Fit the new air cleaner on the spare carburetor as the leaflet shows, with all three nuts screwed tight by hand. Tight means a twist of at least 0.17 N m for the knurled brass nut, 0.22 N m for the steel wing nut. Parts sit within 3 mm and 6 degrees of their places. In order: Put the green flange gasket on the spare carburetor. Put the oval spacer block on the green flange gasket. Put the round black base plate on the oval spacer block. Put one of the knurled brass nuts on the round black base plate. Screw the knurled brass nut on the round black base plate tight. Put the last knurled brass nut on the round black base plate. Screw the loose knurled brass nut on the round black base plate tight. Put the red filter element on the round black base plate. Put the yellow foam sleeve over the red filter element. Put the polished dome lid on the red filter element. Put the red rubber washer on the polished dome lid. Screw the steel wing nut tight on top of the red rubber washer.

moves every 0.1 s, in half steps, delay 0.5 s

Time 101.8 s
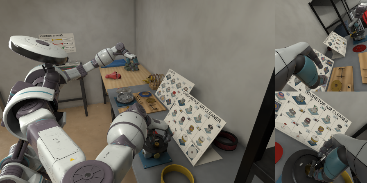C525 R530660431511599502597489521042t524527653i534589654m509589655e473594310 L493618613529593475430538561012t522465653i523419655m509446592e366624616

hold
hold
R500500500
R499500498
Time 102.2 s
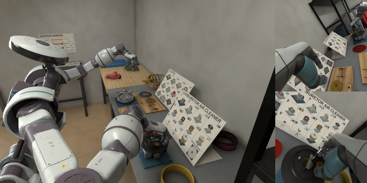C525 R527660422511599502597488521038t524531653i534589654m509589655e464596303 L493617613529592475430538561012t522465653i523419655m509446592e366624616

hold
R499500498
hold
hold
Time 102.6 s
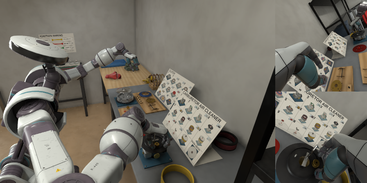C525 R528660422511599502597489521042t522527653i534589654m509589655e464597303 L493618613529593475430538561012t522465653i523419655m509446592e366624616

hold
hold
R520502502
R535502505
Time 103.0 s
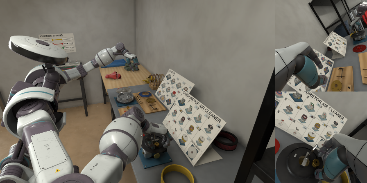C525 R528660421511599502597489521042t522527653i534589654m509589655e464597303 L493617613529593475430538561012t522465653i523419655m509446592e366624616

R521500509
R498500513
R487500517e512492509
R485500522t505501500e517488513
R493500527t507501501
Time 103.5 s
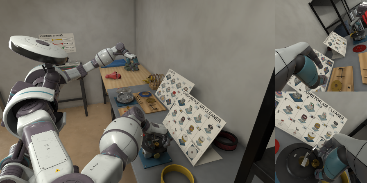C525 R530660421511599502597488521042t521527653i534589654m509589655e465596304 L493617613529593475430538561012t522465653i523419655m509446592e366624616

R499500531t508503501
R506502527
R508502521t506508499
R488500507t503509499
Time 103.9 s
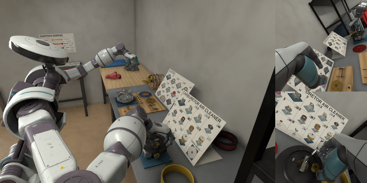C525 R530660424511599502597489521043t517526653i534589654m509589655e468595306 L493617612529593475430538561012t522465653i523419655m509446592e366624616

R471500489t500507499
R480498461
R502498443t498499500
R525500460t497497500
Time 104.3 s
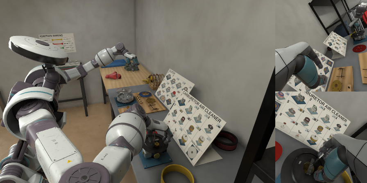C525 R530660429511599502597489521046t524523654i534589654m509589655e472594310 L493617613529593475430538561012t522465653i523419655m509446592e366624616

R536502491t497497500
R522502510
R500502516t499499500
R489502518
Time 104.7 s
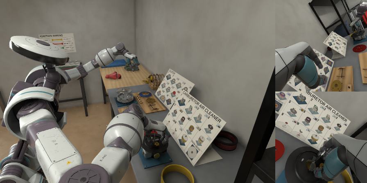C525 R527660424511599502597488521038t525530653i534589654m509589655e465596304 L493618613529592475430538561012t522465653i523419655m509446592e366624616

R487500521
R492500526t506501501e522490517
R501502530t507503500e525488520
R507502528t508505500
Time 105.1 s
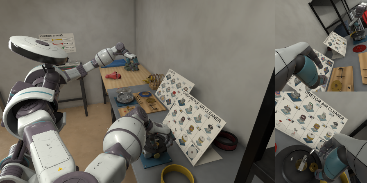C525 R532660422511599502597489521043t519526653i534589654m509589655e466596305 L493618613529593475430538561012t522465653i523419655m509446592e366624616

R507502524t507508499
R489500509t504509499
R470500488t501507499
R479498459t500503500
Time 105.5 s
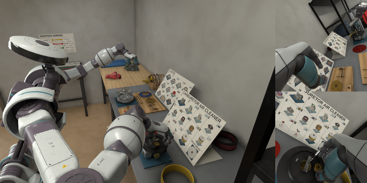C525 R529660426511599502597489521047t517522654i534589654m509589655e470594308 L493617612529593475430538561012t522465653i523419655m509446592e366624616

R504498442t498500500
R526500462t497497500
R537502492t497497500
R522502510t498497500
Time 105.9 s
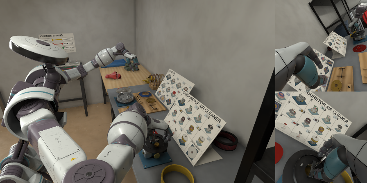C525 R528660430511599502597489521040t525529653i534589654m509589655e471595309 L493618613529593475430538561012t522465653i523419655m509446592e366624616

R499500514
R488500516
R487500521t503502501e519492517
R493500527t505502501e524486518
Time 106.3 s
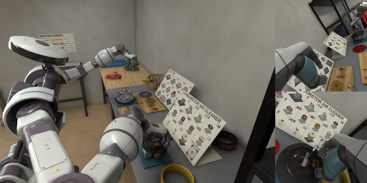C525 R530660421511599502597488521040t523529653i534589654m509589655e465596304 L493617612529592475430538561012t522465653i523419655m509446592e366624616

R499500531t505504501
R506502527t506506500
R509500523t505508499
R490500506t503510499
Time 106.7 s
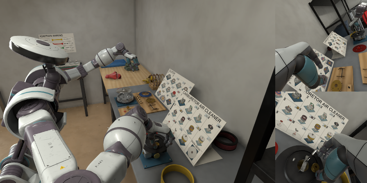C525 R530660424511599502597489521044t518525653i534589654m509589655e468596306 L493617613529593475430538561012t522465653i523419655m509446592e366624616

R470500488t501509499
R480500461
R503500445t498498500
R526500462t497496500
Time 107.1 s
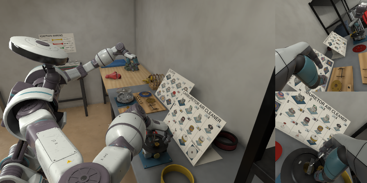C525 R530660429511599502597489521047t522522654i534589654m509589655e472594310 L493617613529593475430538561012t522465653i523419655m509446592e366625616

R536500491
R522502510
R499502514
R488502516
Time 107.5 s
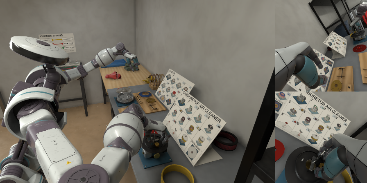C525 R527660424511599502597488521038t524531653i534589654m509589655e465596304 L493617613529592475430538561012t522465653i523419655m509446592e366625616

R487500521t504501500
R493500527t506501500e524486518
R499502531t507502500e526490524
R507500528t508505500e525490520
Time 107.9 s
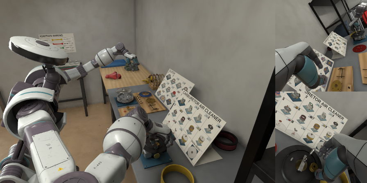C525 R532660422511599502597489521043t518526653i534589654m509589655e466596305 L493618613529593475430538561012t522465653i523419655m509446592e366625616

R506502522t506508500e519492517
R488500507t503509500e503500501
R472498488t501507500
R480500461t500504500
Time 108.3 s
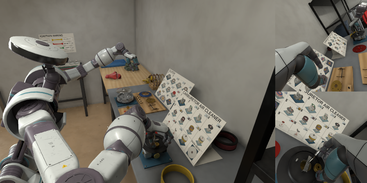C525 R529660426511599502597489521047t518522653i534589654m509589655e470594308 L493617612529593475430538561012t522465653i523419655m509446592e366624616

R502498443t498499500
R526500462t497497500
R536502491t497496500
R522502510
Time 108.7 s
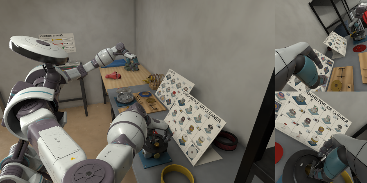C525 R528660430511599502597489521040t525529653i534589654m509589655e471594309 L493618613529593475430538561012t522465653i523419655m509446592e366624616

R499502514
R489502518
R487502521t504502500
R492502526
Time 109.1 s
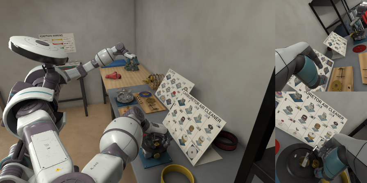C525 R530660421511599502597488521040t523528653i534589654m509589655e465596304 L493617612529592475430538561012t522465653i523419655m509446592e366624616

R501500530t506503500e525488520
R507500528t507505500
R507500524t506508499
R489502509t504510499
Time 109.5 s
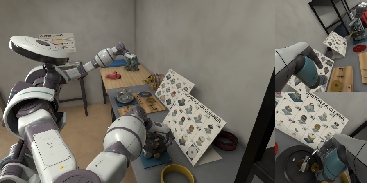C525 R530660424511599502597489521044t517525653i534589654m509589655e468596306 L493617612529593475430538561012t522465653i523419655m509446592e366624616

R472500488t501508499
R479498459
R499498443t498499500
R506500459t497497500
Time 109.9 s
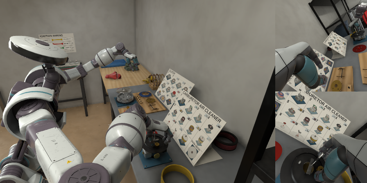C525 R530660429511599502597489521047t523522654i534589654m509589655e472594310 L493617613529593475430538561012t522465653i523419655m509446592e366624616

Rt497496500
R503502501
R501500502
hold
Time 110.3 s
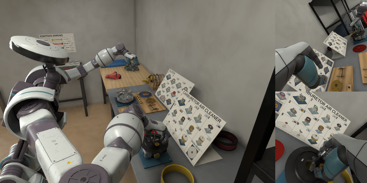C525 R527660424511599502597488521038t525531653i534589654m509589655e465596304 L493618613529592475430538561012t522465653i523419655m509446592e366624616

hold
R519500501
R535502505
R522502510
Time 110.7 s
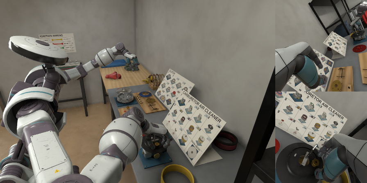C525 R528660421511599502597489521042t522527653i534589654m509589655e463597303 L493618613529593475430538561012t522465653i523419655m509446592e366624616

R499500514
R488500519t502501501e515488510
R485500522t505501501e516488512
R493500527t506501501
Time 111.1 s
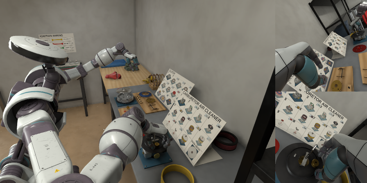C525 R530660421511599502597488521042t522527653i534589654m509589655e465596304 L493617612529593475430538561012t522465653i523419655m509446592e366624616

R500502528t507503500
R506502527t508506500
R506500522t506509499
R489500509t503509499
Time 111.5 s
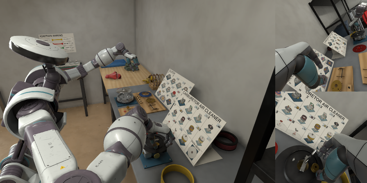C525 R530660424511599502597489521044t517525653i534589654m509589655e468595306 L493617612529593475430538561012t522465653i523419655m509446592e366625616

R471500489t501507499
R480500461t500503500
R504498442t498499500
R525500460t497497500
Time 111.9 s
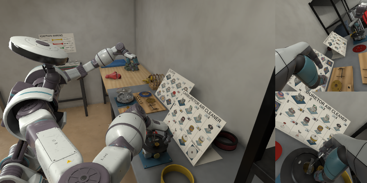C525 R530660429511599502597489521047t523522654i534589654m509589655e472594310 L493617613529593475430538561012t522465653i523419655m509446592e366625616

R536502491t497496500
R522502510
R500500516
R489502518
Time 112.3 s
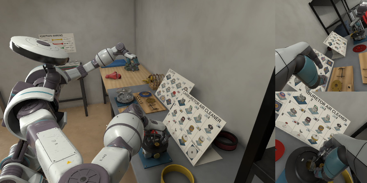C525 R527660425511599502597488521038t525531653i534589654m509589655e465596304 L493618613529592475430538561012t522465653i523419655m509446592e366625616

R487502521
R492500526t506502501e523488519
R498500529t507503501
R507502528t507506500
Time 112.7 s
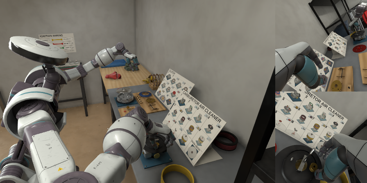C525 R532660422511599502597489521044t519525653i534589654m509589655e466596305 L493618613529593475430538561012t522465653i523419655m509446592e366625616

R507502524t506509499
R489500509t504509499
R472500488t501508499
R479500459
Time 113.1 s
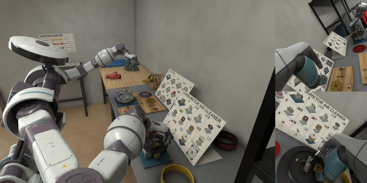C525 R530660426511599502597489521047t518522653i534589654m509589655e470594308 L493617612529593475430538561012t522465653i523419655m509446592e366624616

R502498443t498499500
R526500462t497496500
R536502491
R522502510t498497500
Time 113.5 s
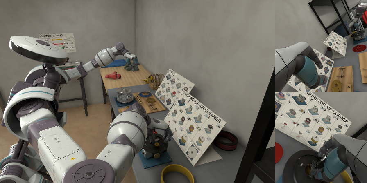C525 R528660430511599502597489521040t525529653i534589654m509589655e471594309 L493618613529593475430538561012t522465653i523419655m509446592e366624616

R499500514
R489500518
R487500521
R492500526t505502501e524490521
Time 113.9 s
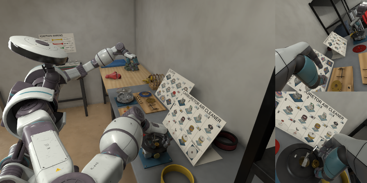C525 R530660421511599502597488521040t523529653i534589654m509589655e465596304 L493617612529592475430538561012t522465653i523419655m509446592e366624616

R500502528t506504501e526490524
R507502528t507506500e526488522
R507502524t506509500e520494518
R489500509t504510499e505502504
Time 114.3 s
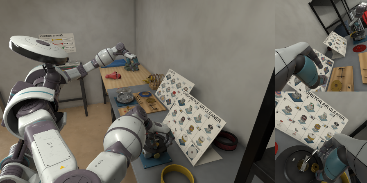C525 R530660424511599502597489521044t517524653i534589654m509589655e468596306 L493617612529593475430538561012t522465653i523419655m509446592e366624616

R472498488t501508499e484504484
R479500459t500504499e458510464
R502498443t498499500e447514457
R526498462t497496500e470506476
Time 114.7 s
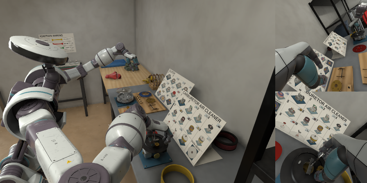C525 R530660429511599502597489521047t523522654i534589654m509589655e472594310 L493618613529593475430538561012t522465653i523419655m509446592e366624616

R536502491e503496501
R522502510e512494509
R499502514
R489502518
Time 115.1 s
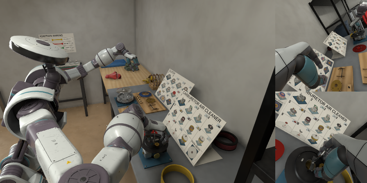C525 R527660424511599502597488521038t525531653i534589654m509589655e465596304 L493618613529592475430538561012t522465653i523419655m509446592e366624616

R487500521
R493500527t506501501
R499502531t507503500
R505502529t508505500
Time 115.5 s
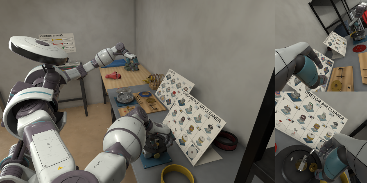C525 R532660422511599502597489521043t519525653i534589654m509589655e466595305 L493618613529593475430538561012t522465653i523419655m509446592e366624616

R507500524t506508500
R490500506t503509499
R470500488
R479500459t500503499
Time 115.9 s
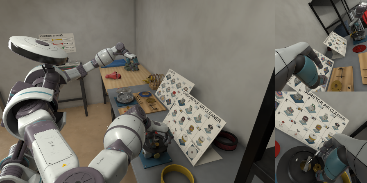C525 R530660426511599502597489521047t518521654i534589654m509589655e470594308 L493617612529593475430538561012t522465653i523419655m509446592e366624616

R502498443t497499500
R526500462t497497500
R537502492
R522502510t499498500
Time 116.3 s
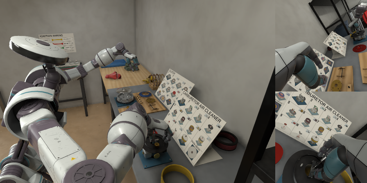C525 R529660430511599502597489521040t525529653i534589654m509589655e471594309 L493618613529593475430538561012t522465653i523419655m509446592e366624616

R499500514
R489500518e515488510
R487500521t503502501e517488513
R493500527t505502501 L500500500
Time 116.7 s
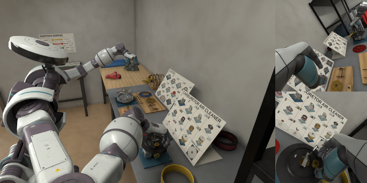C525 R530660421511599502597488521040t523529653i534589654m509589655e465596304 L493617612529592475430538561012t522465653i523419655m509446592e366624616

R501502530
R507502528t507506500
R506500522t506509499
R490500506t504510499
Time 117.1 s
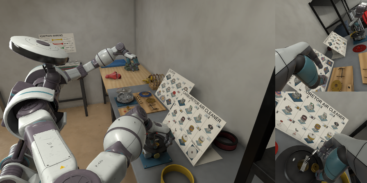C525 R530660424511599502597489521044t517525653i534589654m509589655e468595306 L493617612529593475430538561012t522465653i523419655m509446592e366625616

R472500488t501507499
R480500461t499503499
R499498443t497498500
R505500458t497496500
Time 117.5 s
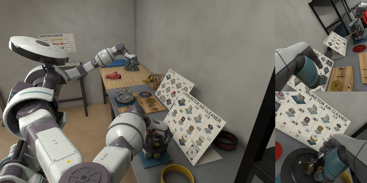C525 R530660429511599502597489521047t523522654i534589654m509589655e472594310 L493617613529593475430538561012t522465653i523419655m509446592e366625616

hold
hold
hold
hold
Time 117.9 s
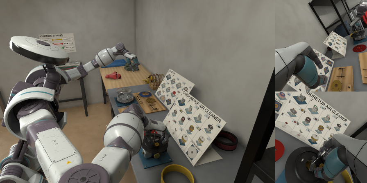C525 R527660424511599502597488521038t524531653i534589654m509589655e465596304 L493618613529592475430538561012t522465653i523419655m509446592e366625616

hold
R519500501
R535500505
R522500510
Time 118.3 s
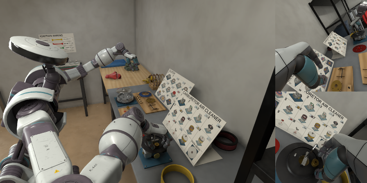C525 R528660421511599502597489521042t522527653i534589654m509589655e463597303 L493618613529593475430538561012t522465653i523419655m509446592e366625616

R498500513
R488500516
R488502523e520488514
R493500527t504503500
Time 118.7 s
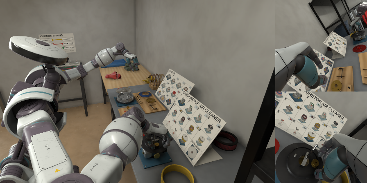C525 R530660421511599502597488521042t522527653i534589654m509589655e465596304 L493617612529593475430538561012t522465653i523419655m509446592e366625616

R500500528t505504501
R506502527t506506500
R507500524t506509500
R491500508t504510499
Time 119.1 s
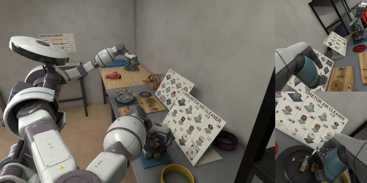C525 R530660424511599502597489521044t518525653i534589654m509589655e468595306 L493617612529593475430538561012t522465653i523419655m509446592e366625616

R472500488t501508499
R480500461
R502498443t498498500
R525500460t497496500
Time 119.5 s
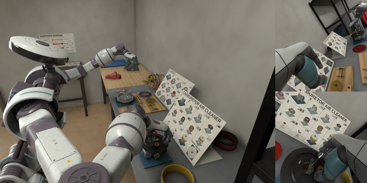C525 R530660429511599502597489521047t522522654i534589654m509589655e473594310 L493617613529593475430538561012t522465653i523419655m509446592e366625616

R536500491
R522502510
R499502514
R487500517
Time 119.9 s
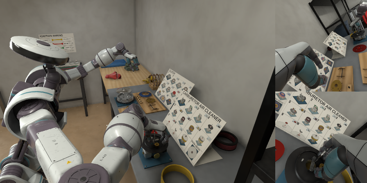C525 R527660425511599502597488521038t524531653i534589654m509589655e465596304 L493618613529592475430538561012t522465653i523419655m509446592e366625616

R487500521t504501501
R494502526t505502501e524486518
R500502528t506503500e524486521
R507500528t507506500
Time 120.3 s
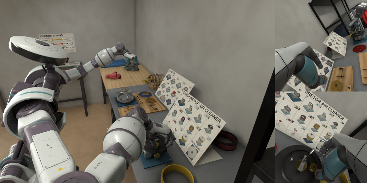C525 R532660422511599502597489521043t519526653i534589654m509589655e466596305 L493618613529593475430538561012t522465653i523419655m509446592e366625616

R507502524t507508499
R488502507t504509499
R471500487t501508499
R480498461
